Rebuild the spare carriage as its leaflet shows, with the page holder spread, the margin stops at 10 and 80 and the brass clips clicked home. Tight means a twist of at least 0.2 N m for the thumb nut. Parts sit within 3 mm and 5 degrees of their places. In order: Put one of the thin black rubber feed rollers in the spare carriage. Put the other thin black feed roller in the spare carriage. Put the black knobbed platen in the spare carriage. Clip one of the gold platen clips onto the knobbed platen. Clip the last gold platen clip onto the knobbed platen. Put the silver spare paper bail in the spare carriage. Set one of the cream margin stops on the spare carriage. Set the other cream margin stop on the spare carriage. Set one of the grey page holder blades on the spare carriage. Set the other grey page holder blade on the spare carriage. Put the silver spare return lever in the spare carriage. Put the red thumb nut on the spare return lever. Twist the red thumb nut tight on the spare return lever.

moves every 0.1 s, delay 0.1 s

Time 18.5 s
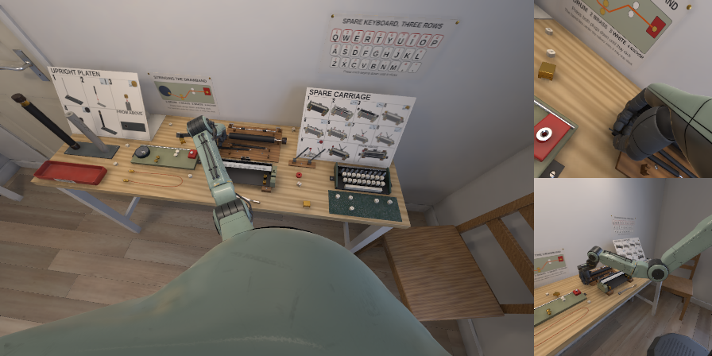C557 R442683416500600500511500599005t520544648i530568649m507568649r486548575e477640308

Rr500501497
Rm500492496r500501497
hold
Rr500501497
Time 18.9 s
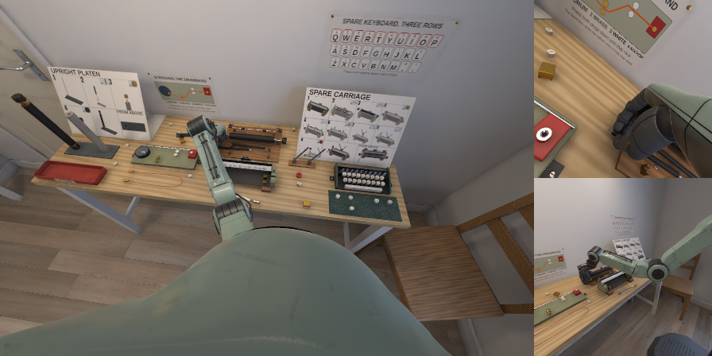C557 R442683416500600500511500599005t520544648i530567650m508568649r486549571e476640308

R499501500
hold
Rr500501498
hold
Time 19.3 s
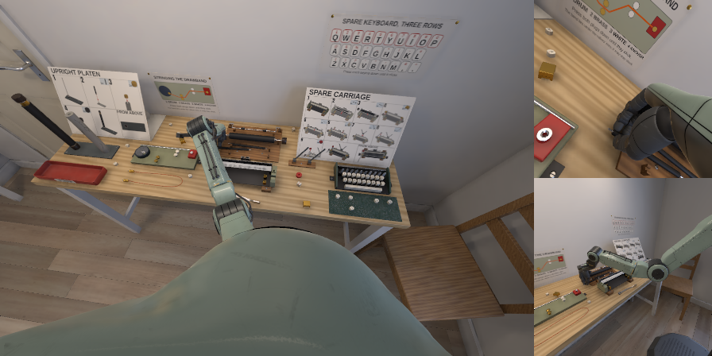C557 R441683416500600500511500599005t520544648i530567650m508567649r486551568e476640308

hold
R501485496501500500500
R503468492503500500500
R505456487505500499500
R507453482506500499500
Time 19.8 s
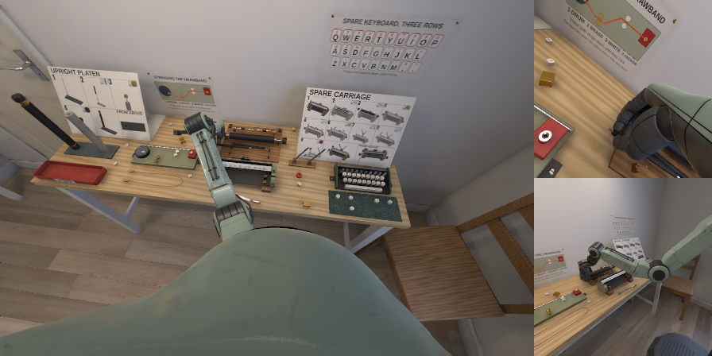C557 R442674413500600503511497599005t520544648i530567650m508567649r486551567e477641306

R509456477508501498500
R511465472509501498500
R513480465512501498500
R516493460514501497500
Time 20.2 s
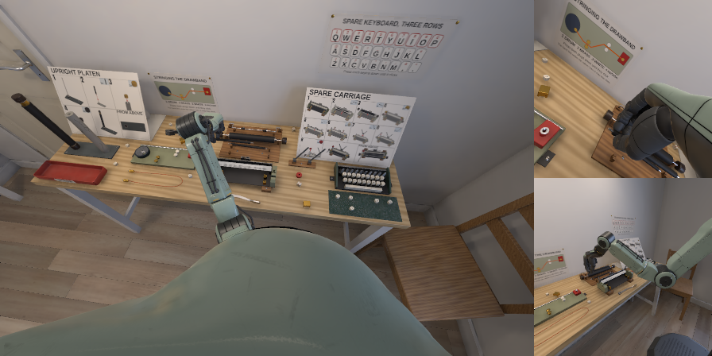C557 R447656401502598520512480597005t520544648i530567650m508567649r486551567e480650293

R517501458515501497500
R515503460515501497500
R515510462514502497500
R514523466512501497500
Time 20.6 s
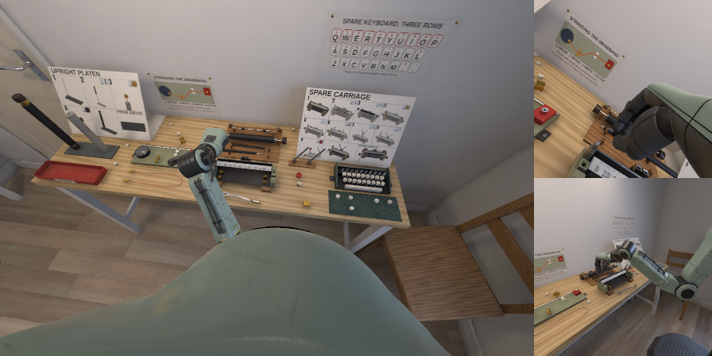C557 R454657384507591542512458590005t520544648i530567650m508567649r486551567e490661269

R512534470510501498500
R510537476508501498500
R507532482506500498500
R503518491503500499500
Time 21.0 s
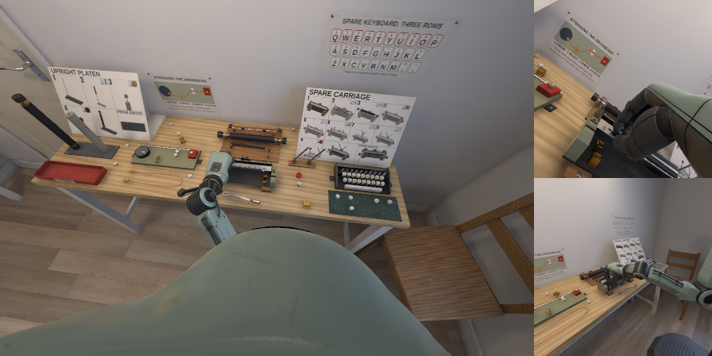C557 R458671374510584553511446583005t520544648i530567650m508567649r486551567e501664250

hold
hold
hold
R501502500499499498500
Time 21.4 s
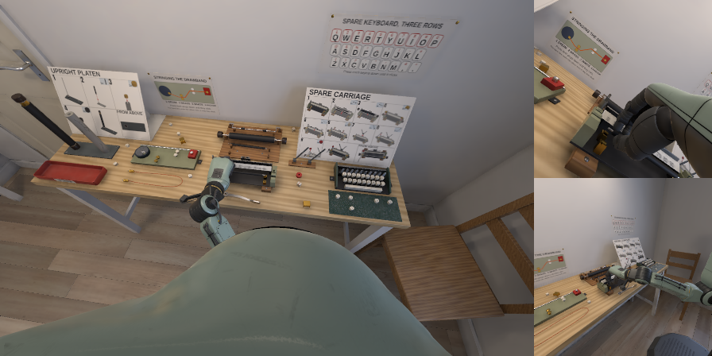C557 R459673373510584554511445583005t520544648i530567650m508567649r486551567e501664249

R502504501499499496500
R501507501
R500508500
R499506500
